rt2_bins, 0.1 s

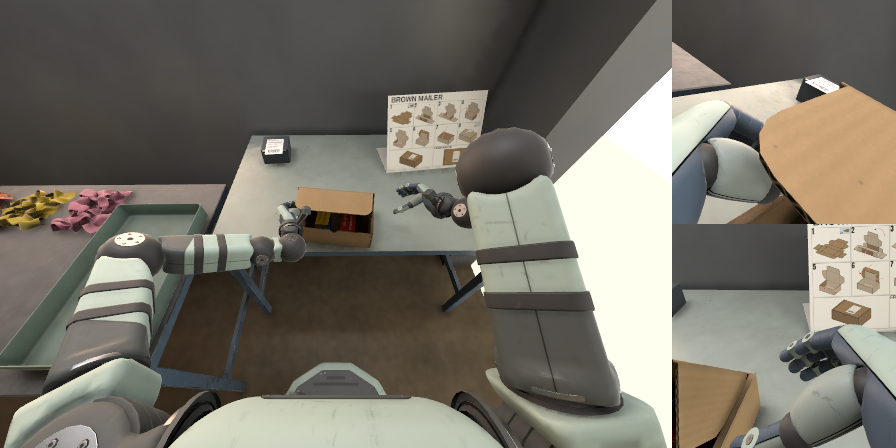R 589 -184 955, 22 74 -64, 96 -28 2, 71, tips 13 -3 105, 17 81 105, 3 81 105, -10 81 102. L 614 117 908, 82 -43 -39, -47 -88 0, 0, tips 13 -34 104, 18 -45 105, 4 -45 104, -11 -43 102. Base. Head 0 52. Camera 130 0 1434, 61 0 -79, 0 -100 0

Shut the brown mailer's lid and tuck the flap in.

0 128 135 135 118 129 138 30 128 128 128 128 128 128 128 128 128 128 128 128 128 128 128 128 128 128 255 128 128 128 128 128 128 128 128 128 128 128 128 128 128 128 128 128
